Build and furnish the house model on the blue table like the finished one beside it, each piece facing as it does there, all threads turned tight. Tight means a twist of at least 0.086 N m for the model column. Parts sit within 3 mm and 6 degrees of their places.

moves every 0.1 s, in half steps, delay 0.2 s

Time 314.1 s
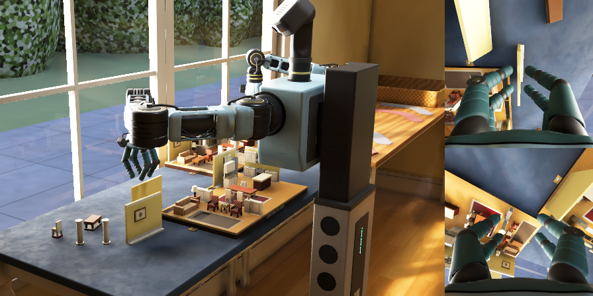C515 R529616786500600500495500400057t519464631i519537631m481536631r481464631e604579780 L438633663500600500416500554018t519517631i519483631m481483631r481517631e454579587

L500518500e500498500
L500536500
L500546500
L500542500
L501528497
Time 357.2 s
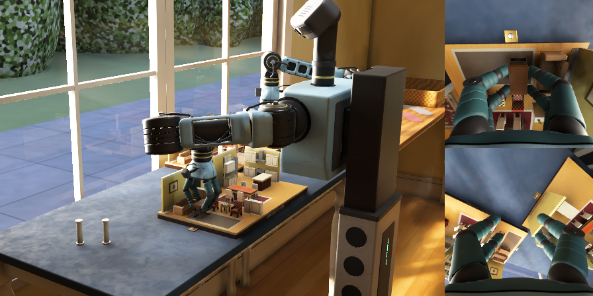C515 R542616768500600500495500400057t519464631i519537631m481536631r481464631e617579762 L484655660500600500417500556025t519519631i519479631m481479631r481520631e462585588

hold
hold
hold
hold
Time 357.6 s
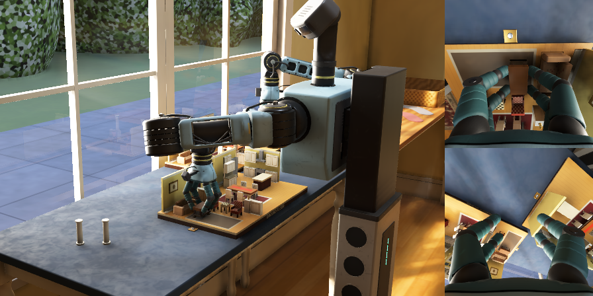C515 R542616768500600500495500400057t519464631i519537631m481536631r481464631e617579762 L484656660500600500417500556025t519519631i519479631m481479631r481520631e462585588

L501500497
L501504497
L501506497
L501508497
L501508497
L501508497
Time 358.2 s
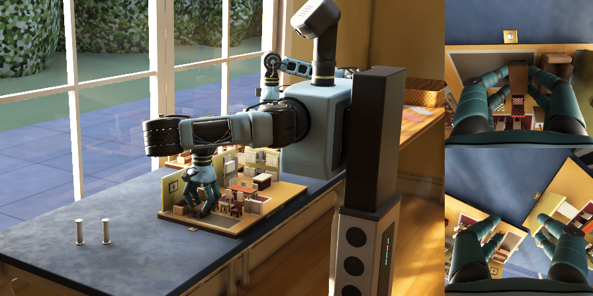C515 R542616768500600500495500400057t519464631i519537631m481536631r481464631e617579762 L484657660500600500417500556025t519519631i519479631m481479631r481520631e462586588

hold
hold
hold
hold
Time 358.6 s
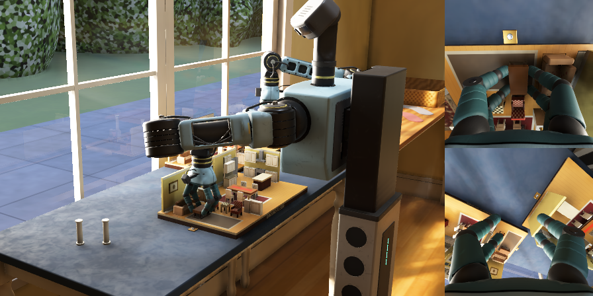C515 R542616768500600500495500400057t519464631i519537631m481536631r481464631e617579762 L484658660500600500417500556025t519519631i519479631m481479631r481520631e462586588

L502504499
L502508499t500493498i500512496m500512496r500489497
Lt500498499i500504499m500504499r500496499
Lt500501500i500499500m500499500r500501500
L499502498t500503500i500497500m500497500r500503500
Lt500504500i500495500m500495500r500504500
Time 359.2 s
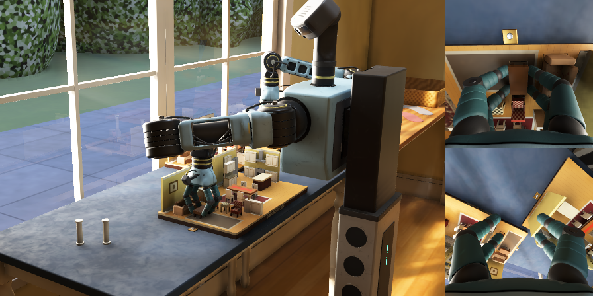C515 R543616768500600500495500400057t519464631i519537631m481536631r481464631e617579762 L484659660500600500417500556027t519521631i519478631m481479631r481521631e463587588

hold
Lt500503500i500499500m500498500
Lt500502500m500499500
L501496497r500501500
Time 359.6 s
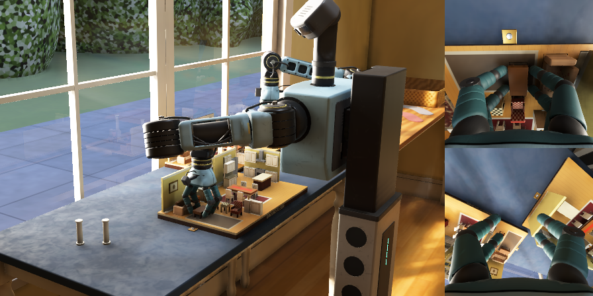C515 R542616768500600500495500400057t519464631i519537631m481536631r481464631e617579762 L484660660500600500417500556035t519525631i519474631m481474631r481525631e463587588

L501482497
L499462496500498500500
L486436493500492500500
L467418483500484500500
L431420467500466500500
